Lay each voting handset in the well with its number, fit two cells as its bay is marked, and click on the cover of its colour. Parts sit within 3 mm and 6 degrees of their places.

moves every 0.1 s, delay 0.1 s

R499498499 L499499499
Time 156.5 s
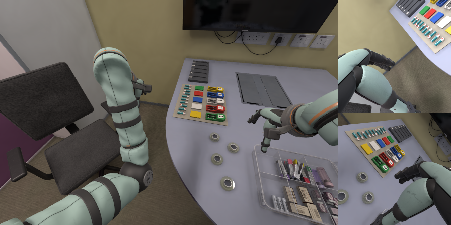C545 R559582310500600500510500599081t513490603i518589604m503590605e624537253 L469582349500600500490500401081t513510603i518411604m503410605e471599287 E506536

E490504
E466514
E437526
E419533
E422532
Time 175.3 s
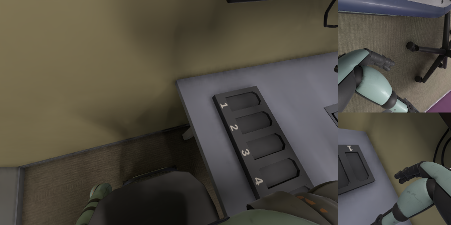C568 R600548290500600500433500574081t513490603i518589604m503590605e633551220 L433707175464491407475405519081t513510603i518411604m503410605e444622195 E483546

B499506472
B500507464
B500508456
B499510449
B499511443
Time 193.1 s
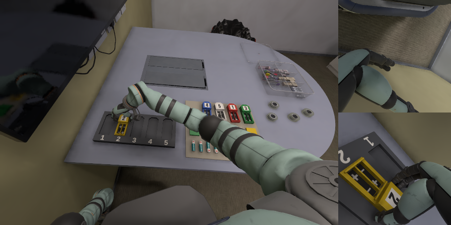C555 R449638337500600500400500507054t513506604i518573605m503573605e538600306 L421717218465505406479402503081t513510603i518411604m503410605e434624238 E483546

R502486500
R509481501
R518481503
R531487506
R542495509
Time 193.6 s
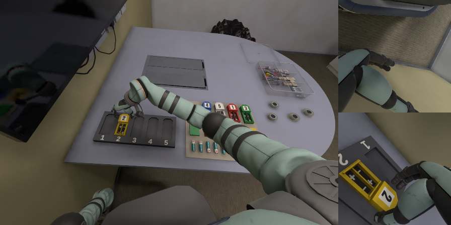C555 R453632338500600500400500507054t513506604i518573605m503573605e542598308 L421717219465505406479402503081t513510603i518411604m503410605e434624238 E483546

R549498511500501500500
R552499512
R553499512
R553499512
R553499512
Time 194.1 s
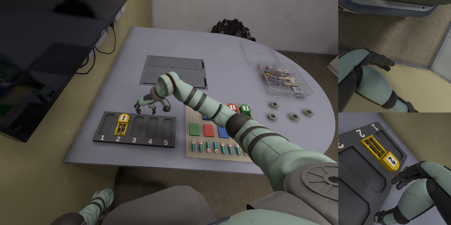C555 R479631344500600501400499508054t513506604i518573605m503573605e564599307 L421717218465505406479402503081t513510603i518411604m503410605e434624238 E483546

R552499512
R552499511499501500500
R552499511
R552499512
R552499512500500499500
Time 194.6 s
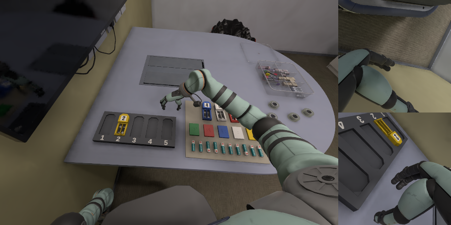C555 R508631351499600500400499508054t513506604i518573605m503573605e584596302 L421717218465505406479402503081t513510603i518411604m503410605e434624238 E483546

R552498511
R551498511500501499500
R551499512
R551499511
R544501510e511493494
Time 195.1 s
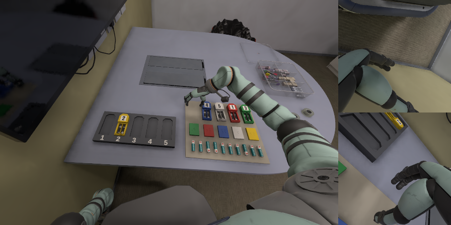C555 R537631358500600500400500509054t513506604i518573605m503573605e598589297 L421717219465505406479402503081t513510603i518411604m503410605e433624238 E483546

R535505507
R522508504
R510509502
R503505500
hold
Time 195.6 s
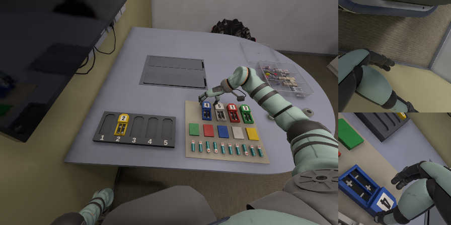C555 R553635362500600500400500509054t513506604i518573605m503573605e602588295 L421717219465505406479402503081t513510603i518411604m503410605e433624238 E483546

hold
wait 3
R498498498
hold
hold
R499498499
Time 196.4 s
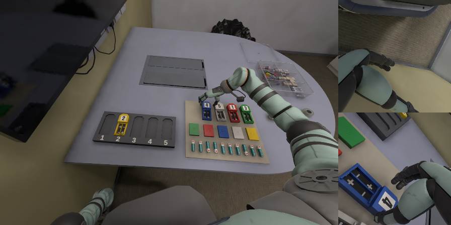C555 R553635362500600500400500509054t513506604i518573605m503573605e602588295 L421717219465505406479402503081t513510603i518411604m503410605e433624238 E483546

hold
R499499499
R500504499500501500500
R500509499
R500509499
R500507499
hold
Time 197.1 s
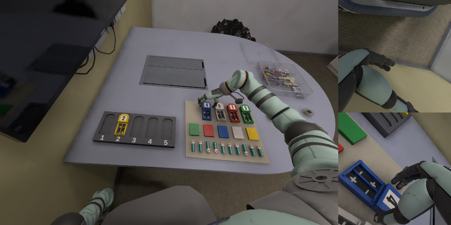C555 R553639362500600500401500510054t513506604i518573605m503573605e601589294 L421717219465505406479402503081t513510603i518411604m503410605e433624238 E483546

R499499499
hold
hold
Rt500503500i500497500m500497500
Rt500509500i500491500m500492500
Rt500504500i500494500m500494500
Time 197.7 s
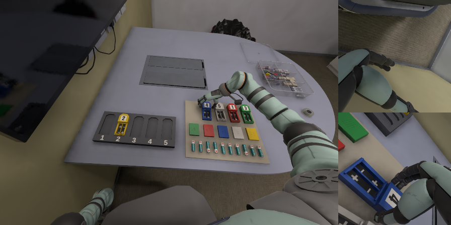C555 R553640362500600500401500510051t513507604i518571605m503571605e601590294 L421717219465505406479402503081t513510603i518411604m503410605e433624238 E483546

Rt500508500i500495500m500497500
Rt501518497i499490499m500496499
Rt502529493i499483497m500492498
Rt502529492i499482496m500491497
Rt503529492i500479495m500488497
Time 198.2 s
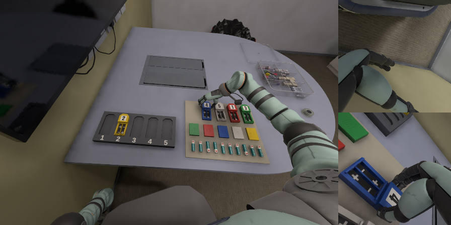C555 R553640362500600500401500510040t513514604i517567605m503567605e601590294 L421717219465505406479402503081t513510603i518411604m503410605e433624238 E483546

hold
hold
Rt502530491
hold
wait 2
R500496499
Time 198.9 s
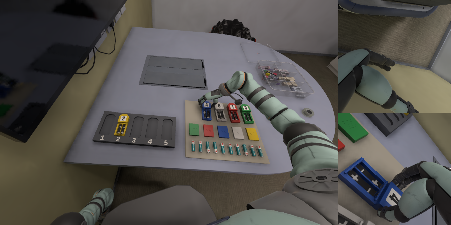C555 R553640362500600500401500510040t512514604i518566605m503567605e601590294 L421717219465505406479402503081t513510603i518411604m503410605e433624238 E483546

R500490499
R499484498
R496478497
R491475496
R480481492500500501500
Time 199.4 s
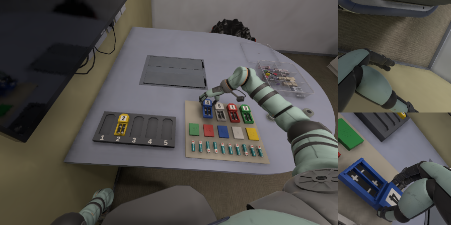C555 R552633361500600500401500510040t512514605i518566605m503567605e602587294 L421717218465505406479402503081t513510603i518411604m503410605e433624238 E483546

R470490487
R464496485501499501500
R460497484501499502500
R459498483e486515502
R460498483501500502500
